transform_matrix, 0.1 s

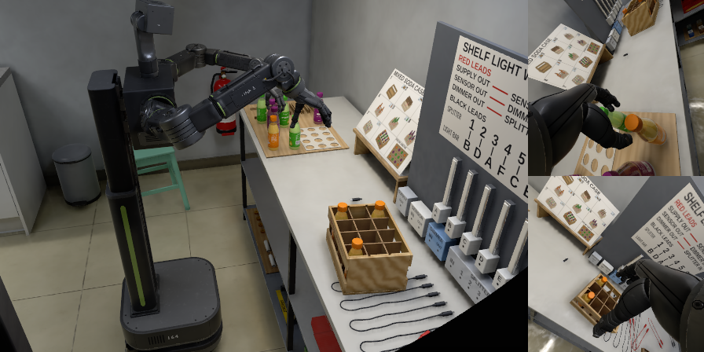R 499 -439 1253, 0 0 -100, 100 -1 0, 81, tips 13 -10 103, 18 89 104, 3 90 105, -11 90 102, -24 88 86. L 556 249 1006, 0 0 -100, -65 76 0, 50, tips 12 -8 104, 20 -70 105, 5 -70 105, -9 -34 55, -18 -33 50. Base. Camera 128 -1572 1806, 17 83 -52, 98 -21 -1
right matrix: 0.007 1.000 -0.002 0.499 1.000 -0.007 -0.001 -0.439 -0.001 -0.002 -1.000 1.253; gripper: 0.081; thumb: 0.013 -0.010 0.103; index: 0.018 0.089 0.104; middle: 0.003 0.090 0.105; ring: -0.011 0.090 0.102; little: -0.024 0.088 0.086
left matrix: -0.762 -0.647 -0.001 0.556 -0.647 0.762 -0.003 0.249 0.003 -0.002 -1.000 1.006; gripper: 0.050; thumb: 0.012 -0.008 0.104; index: 0.020 -0.070 0.105; middle: 0.005 -0.070 0.105; ring: -0.009 -0.034 0.055; little: -0.018 -0.033 0.050
base: 0.000 0.000 0.000

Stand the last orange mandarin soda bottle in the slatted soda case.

right matrix: 0.008 1.000 -0.002 0.500 1.000 -0.008 0.003 -0.443 0.003 -0.002 -1.000 1.251
left matrix: -0.762 -0.647 -0.002 0.557 -0.647 0.762 0.000 0.247 0.001 0.002 -1.000 1.006; thumb: 0.012 -0.007 0.105; index: 0.020 -0.071 0.105; middle: 0.005 -0.071 0.105; little: -0.017 -0.033 0.050
base: 0.000 0.000 -0.001
